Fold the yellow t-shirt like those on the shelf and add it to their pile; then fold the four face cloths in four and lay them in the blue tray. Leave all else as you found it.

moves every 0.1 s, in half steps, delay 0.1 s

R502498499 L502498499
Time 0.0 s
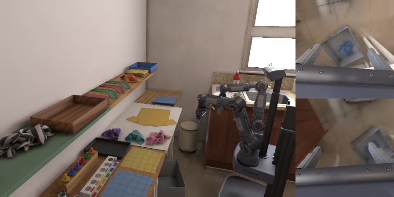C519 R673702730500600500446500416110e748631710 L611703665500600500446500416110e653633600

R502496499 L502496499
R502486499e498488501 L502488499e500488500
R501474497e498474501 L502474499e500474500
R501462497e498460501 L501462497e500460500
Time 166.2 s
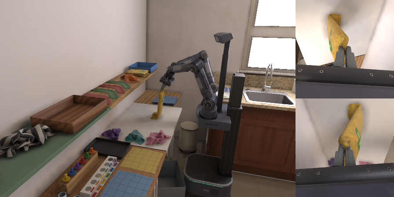C519 R544660781460591494589538474004e639579806 L537660754469591527411462526004e594581675

R541542489496500486500 L541542489497500488500
R541542489496500486500 L540542487496500486500
R542542486496500486500 L540542487496500486500
R540544487496500486500 L540544487496500486500
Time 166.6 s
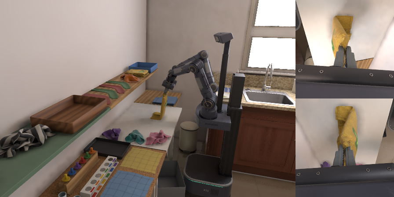C519 R551667779467594491592530473004e638579806 L544667752477594525408470526004e594582675

R541544489496500486500 L543544488496500486500
R541544489496500486500 L541542489495500487500
R541542489496500486500 L541542489495500487500
R540542487496500486500 L541544489496500486500
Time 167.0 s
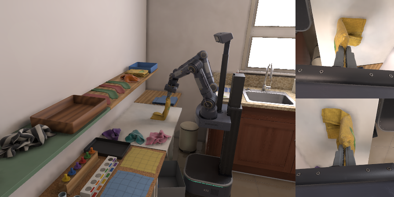C519 R560678776477597489594519472004e636580806 L553678749487597521406481527004e592582676

R540542487495500487500 L540544487496500486500
R542544486495500487500 L540544487496500486500
R539540490496498486500 L538540488496500486500
R527526493498498490500 L527526493
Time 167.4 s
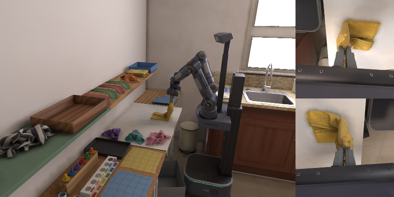C519 R568687774486598486596509473004e633581807 L560687747496598519404491527004e589584677

R510508498
hold
hold
hold
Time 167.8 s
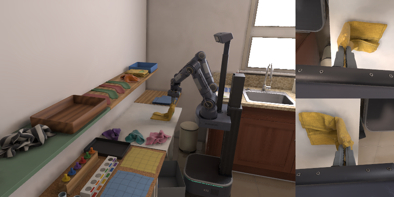C519 R568687774487598485596508473004e633581807 L561687747496598519404491528004e589584677

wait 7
R504510500499500498500 L503510501499500498500
R506520504498500496500 L505520502498500496500
R506524504 L506524504498500494500
R504522505500500496500 L503522503498500494500
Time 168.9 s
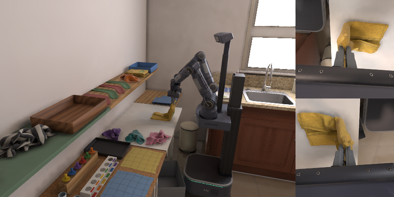C519 R569690774489598484596507473004e631582808 L561690747498598518404493528004e586585679

R487522510499502494500 L486522508498502494500
R466524517497502493500 L463524516499502494500
R454524520497502493500 L452524520499502494500
R452524520497502493500 L450524521499502492500
